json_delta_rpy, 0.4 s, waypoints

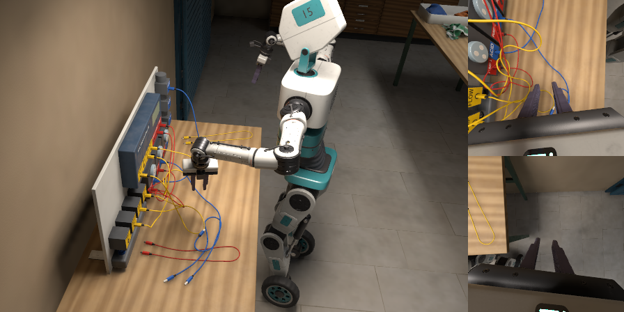R 415 -439 192, 25 3 -97, 10 -100 0, 32. L 336 488 156, 15 -28 -95, -88 -48 0, 32. Base. Camera -196 1679 1274, 25 -76 -59, -93 -35 6

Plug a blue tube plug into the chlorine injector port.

{"right": {"position": {"x": -0.1, "y": 0.0, "z": -0.5}, "rotation": {"roll": -0.1, "pitch": 0.1, "yaw": 0.0}}, "left": {"position": {"x": -45.7, "y": 124.3, "z": -67.8}, "rotation": {"roll": -8.2, "pitch": -4.7, "yaw": -21.3}}, "base": {"forward": 0.1, "left": 0.0, "turn_left": 0.0}}
